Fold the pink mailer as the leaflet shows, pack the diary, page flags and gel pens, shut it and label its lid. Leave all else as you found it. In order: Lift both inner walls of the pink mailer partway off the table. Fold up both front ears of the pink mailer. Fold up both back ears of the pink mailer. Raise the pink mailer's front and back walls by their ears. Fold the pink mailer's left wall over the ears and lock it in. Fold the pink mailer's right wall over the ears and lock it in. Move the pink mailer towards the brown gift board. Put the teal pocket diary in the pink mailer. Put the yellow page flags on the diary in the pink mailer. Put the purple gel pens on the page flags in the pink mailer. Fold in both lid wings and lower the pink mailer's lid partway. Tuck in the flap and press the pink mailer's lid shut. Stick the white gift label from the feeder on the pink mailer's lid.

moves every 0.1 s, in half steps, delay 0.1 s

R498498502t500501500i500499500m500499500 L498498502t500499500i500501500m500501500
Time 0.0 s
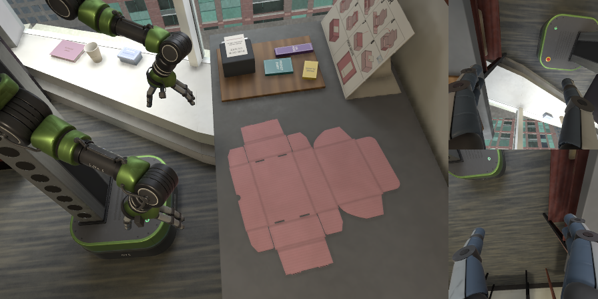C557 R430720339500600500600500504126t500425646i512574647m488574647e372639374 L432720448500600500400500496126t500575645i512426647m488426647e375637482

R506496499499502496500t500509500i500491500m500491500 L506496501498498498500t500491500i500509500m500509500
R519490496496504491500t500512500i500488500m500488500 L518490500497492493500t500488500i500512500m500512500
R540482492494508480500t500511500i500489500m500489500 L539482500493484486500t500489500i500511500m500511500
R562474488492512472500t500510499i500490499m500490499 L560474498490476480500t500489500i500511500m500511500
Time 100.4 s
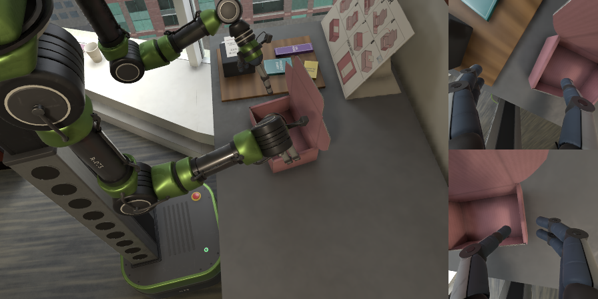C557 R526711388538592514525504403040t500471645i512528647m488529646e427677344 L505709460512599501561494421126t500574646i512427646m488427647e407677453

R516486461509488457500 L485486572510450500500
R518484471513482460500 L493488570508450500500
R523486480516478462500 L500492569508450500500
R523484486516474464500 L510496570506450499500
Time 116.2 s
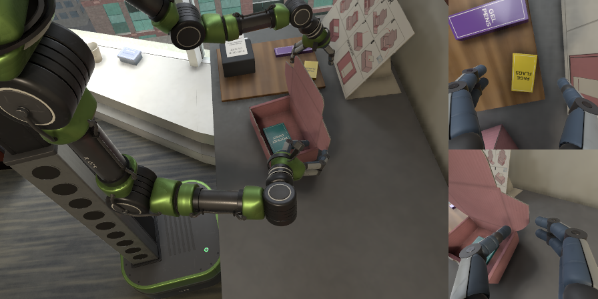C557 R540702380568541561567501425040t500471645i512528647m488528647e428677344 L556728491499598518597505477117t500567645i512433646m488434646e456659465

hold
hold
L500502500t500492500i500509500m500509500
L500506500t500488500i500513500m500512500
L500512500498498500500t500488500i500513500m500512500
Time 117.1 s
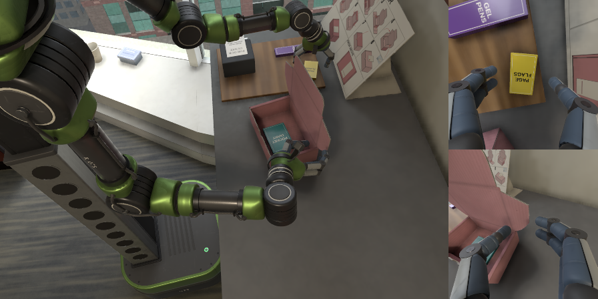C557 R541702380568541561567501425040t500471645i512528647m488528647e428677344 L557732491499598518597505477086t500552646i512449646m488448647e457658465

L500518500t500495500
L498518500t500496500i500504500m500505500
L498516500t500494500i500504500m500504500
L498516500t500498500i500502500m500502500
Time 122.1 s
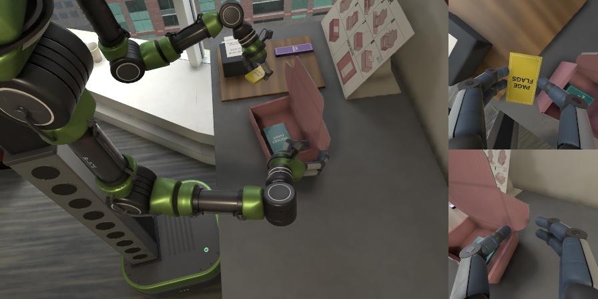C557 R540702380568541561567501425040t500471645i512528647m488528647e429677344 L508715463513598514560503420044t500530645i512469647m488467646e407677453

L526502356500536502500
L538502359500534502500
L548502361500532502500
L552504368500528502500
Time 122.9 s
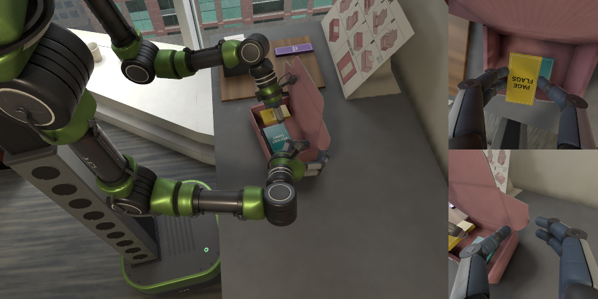C557 R541702380568541561567501425040t500471645i512528647m488528647e429677344 L521717422515598510530505405045t500530645i512469647m488467646e423674448

L504518489498504500500
hold
hold
hold
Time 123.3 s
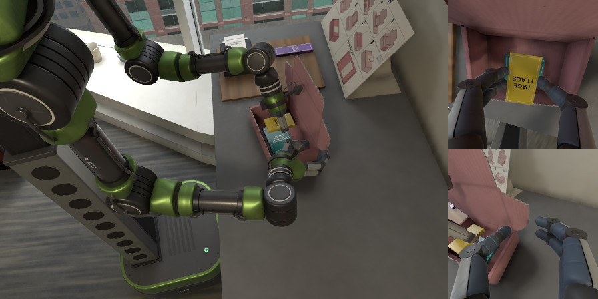C557 R540702380568541561567501425040t500471645i512528647m488528647e429677344 L522720419515598509528505404045t500530645i512469647m488467646e424674448

hold
L496512499
L495528497
L493550496
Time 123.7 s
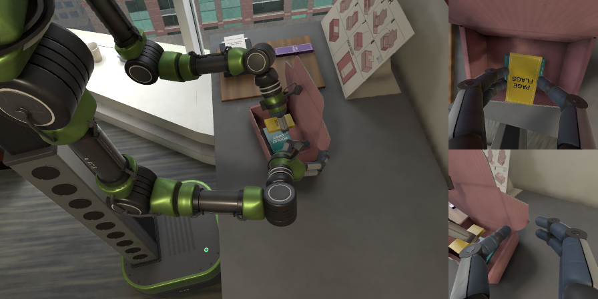C557 R541702380568541561567501425040t500471645i512528647m488528647e429677344 L522722419515598509528505404045t500530645i512469647m488467646e424674448

L494562499
L496568499
L498566502
L498554500
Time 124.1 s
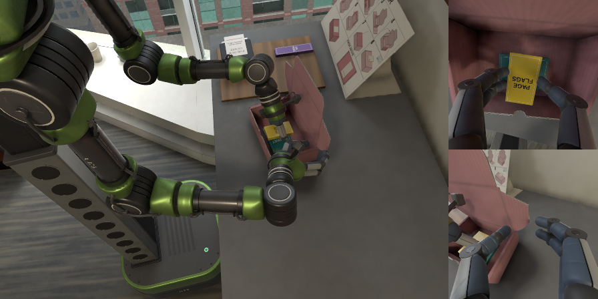C557 R541702380568541561567501425040t500471645i512528647m488528647e429677344 L521732418515598509528505404045t500530645i512469647m488467646e423674448

L498540502
L498522500
hold
hold
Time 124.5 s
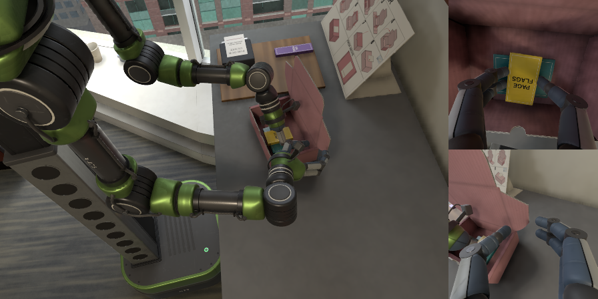C557 R540702380568541561567501425040t500471645i512528647m488528647e429677344 L521737418515598509528504404044t500530645i512469647m488467646e423674448

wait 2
Lt500494499i500509498m500502500
L498500502t500501500i500501500m500501500
L498498502t500502500i500499500m500499500
L498496502t500503500i500498500m500497500
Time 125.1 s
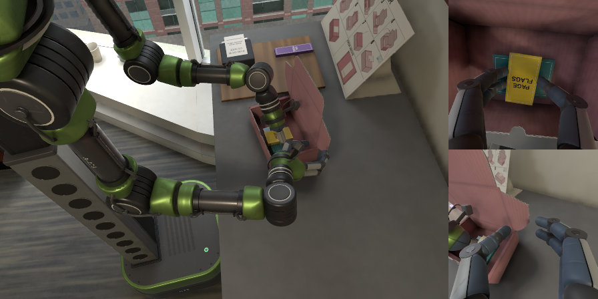C557 R540702380568541561567501425040t500471645i512528647m488528647e429677344 L521737419515598509528504404047t500531645i512467647m488466646e423674448

L498486502t500504500i500497500m500496500
L498470500t500509500i500491499m500492500
L498444500t500517500i500484499m500484500
L498422502t500523500i500478499m500478500
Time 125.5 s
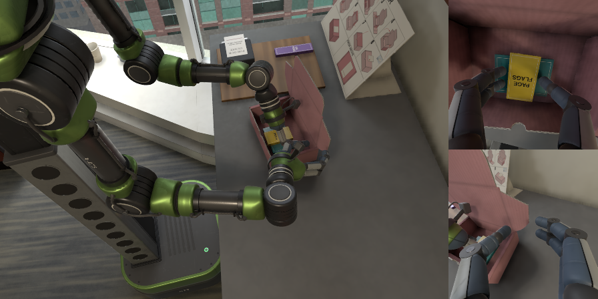C557 R541702380568541561567501425040t500471645i512528647m488528647e429677344 L521733418515598509528504404064t500540645i512459647m488458646e423675448

L491404506500496498500t500526501i500475500m500476501
L481400514500492498500t500526501i500475500m500476501
L450414534499484494500t500516501i500485500m500484500
L423434557498474489500t500509499i500490499m500492499
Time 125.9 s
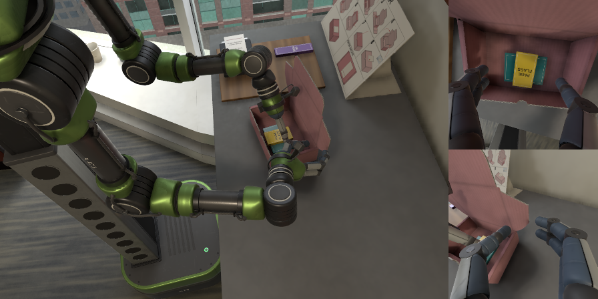C557 R541702380568541561567501425040t500471645i512528647m488528647e429677344 L519718420516598509531504405124t500571646i512430647m488428647e420675449

L406454578499464487500t500504499
L406464589498456489500
L421470594498454491500t500502500m500499500
L437476595497452493500
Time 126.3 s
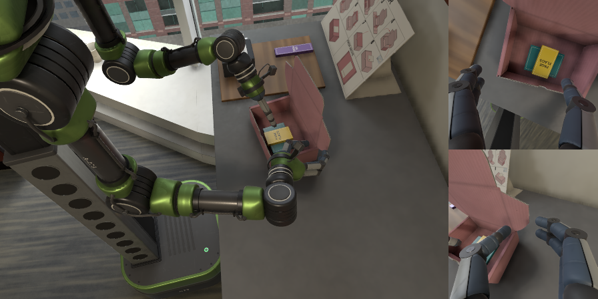C557 R540702380568541561567501425040t500471645i512528647m488528647e429677344 L504712433520597512551500414126t500575645i512426646m488426646e401677452

L458480595499452494500
L472486596499450496500
L486488597499450496500
L498492600499450496500
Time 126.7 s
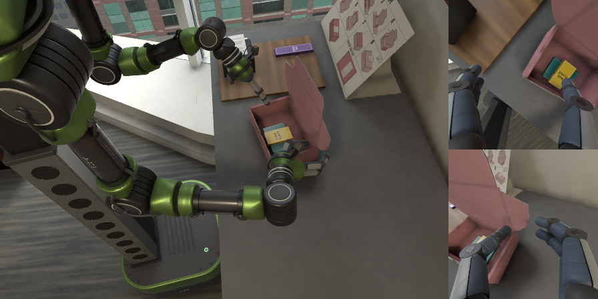C557 R541702380568541561567501425040t500471645i512528647m488528647e429677344 L499709451519597516575497434126t500575646i512426646m488426647e392676452

L511494602499452496500
L523496605499452494500
L537498608499452494500
L548502612499452494500
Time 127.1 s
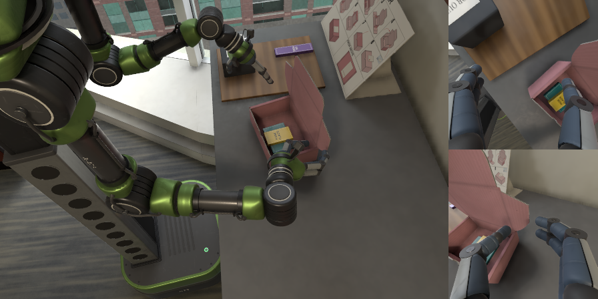C557 R540702380568541561567501425040t500471645i512528647m488528647e429677344 L502708466517597519588494453126t500575646i512426646m488426647e394676450

L561504617499454496500
L571506619499456496500
L579508619496458497500
L586510616496462499500
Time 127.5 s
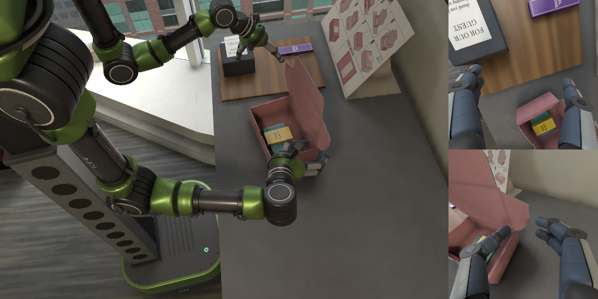C557 R541702380568541561567501425040t500471645i512528647m488528647e429677344 L513709484514597522597492476126t500575646i512426646m488426647e407677453

L591510613498464502500
L595512610497468504500
L598512606496470507500
L601514603494474511500
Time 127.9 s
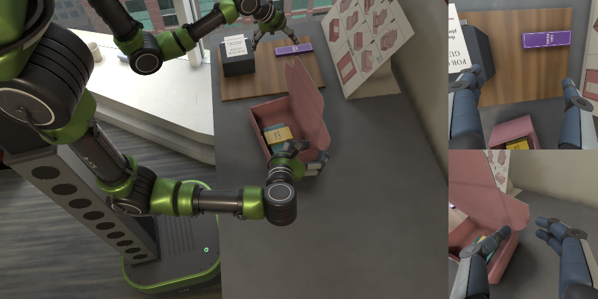C557 R541702380568541561567501425040t500471645i512528647m488528647e429677344 L528712503508597521600493495126t500575646i512426646m488426647e426673461

L598524596493478513500
L590536586493480513500
L565560563496486509500
L539576537
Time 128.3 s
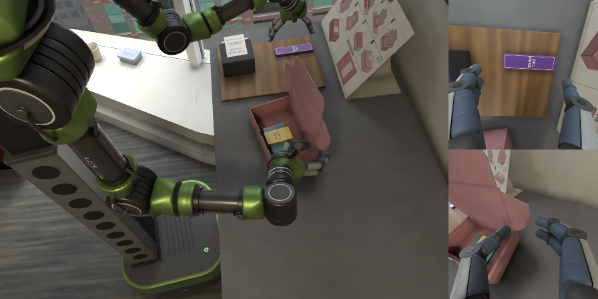C557 R541702380568541561567501425040t500471645i512528647m488528647e429677344 L542717517498598518600501507126t500575646i512426646m488426647e447664471

L516576513500496502500
L504562503
L498538500
hold
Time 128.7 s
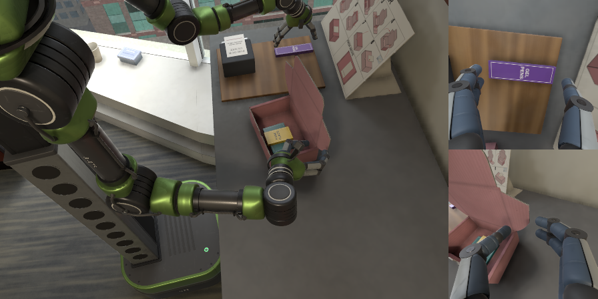C557 R540702380568541561567501425040t500471645i512528647m488528647e428677344 L544728519496598517600502509126t500575646i512426646m488426647e450661473

hold
hold
hold
hold
hold
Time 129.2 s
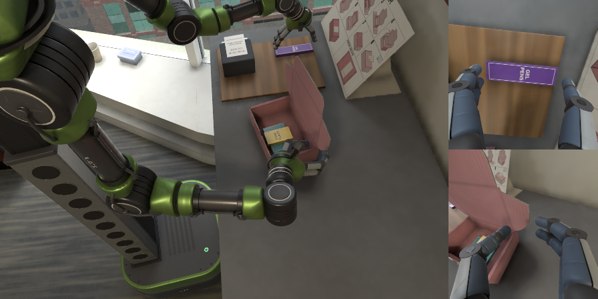C557 R540702380568541561567501425040t500471645i512528647m488528647e428677344 L544729519496598517600502509126t500575646i512426646m488426647e450661473

hold
L498498498
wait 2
Lt500502499i500498500m500499499
Lt500509495i500491496m500491496
Lt500519488i500481489m500481489
Lt500524484i500477485m500476485
Lt500520486i500480486m500480486
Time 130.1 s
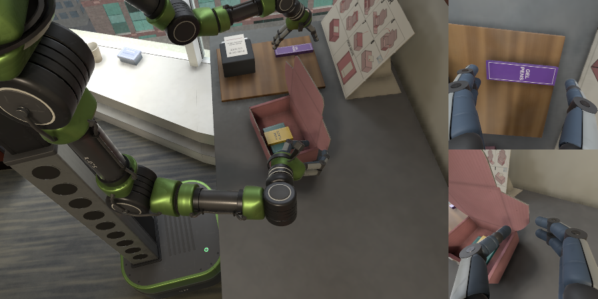C557 R540702380568541561567501425040t500471645i512528647m488528647e428677344 L544729519496598517600502509126t500587639i512414640m488414641e450661473

hold
Lm500494495
hold
Li500499499
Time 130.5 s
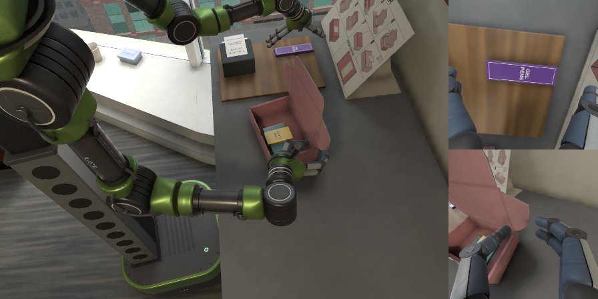C557 R540702380568541561567501425040t500471645i512528647m488528647e428677344 L544729519496598517600502509126t500603627i512398629m488398629e450661473

L496506499500502500500t500494503i500505503m500505503
L496518501
L495532503i500505503m500505503
L495538503500502500500t500495503i500505503m500505503
L496540501i500502501m500502501
